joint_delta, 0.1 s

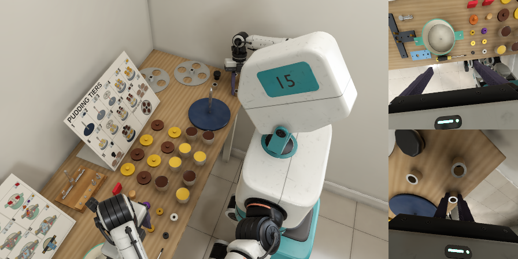R joints 101 92 -111 88 -73 90 -120, 313 -514 21, -14 31 -94, -91 -41 0, 26. L joints 130 75 -98 110 112 -115 39, 346 380 262, 0 0 -100, 0 -100 0, 128. Torso joints 300. Base. Camera 110 541 1123, 22 -55 -80, -92 -38 1

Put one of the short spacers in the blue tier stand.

R500500501499500502500474 B500500500
